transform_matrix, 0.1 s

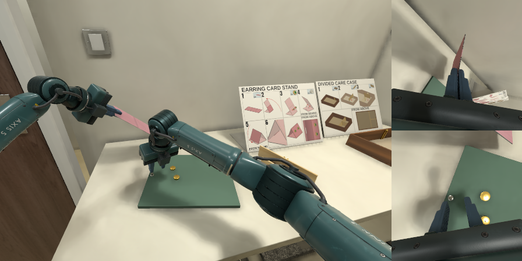R 587 117 56, 34 23 -91, 53 -85 -2, 31. L 686 260 216, 75 -35 -56, 27 -61 75, 1. Base. Camera 121 -3 420, 90 -3 -44, -3 -100 0
right matrix: 0.778 0.531 0.336 0.587 0.478 -0.847 0.233 0.117 0.408 -0.021 -0.913 0.056; gripper: 0.031
left matrix: 0.606 0.269 0.748 0.686 0.708 -0.610 -0.355 0.260 0.362 0.745 -0.560 0.216; gripper: 0.001
base: 0.000 0.000 0.000

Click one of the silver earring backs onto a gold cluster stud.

right matrix: 0.764 0.546 0.345 0.591 0.491 -0.838 0.238 0.137 0.419 -0.012 -0.908 0.054
left matrix: 0.607 0.268 0.748 0.686 0.708 -0.610 -0.355 0.260 0.361 0.746 -0.560 0.216; gripper: 0.000
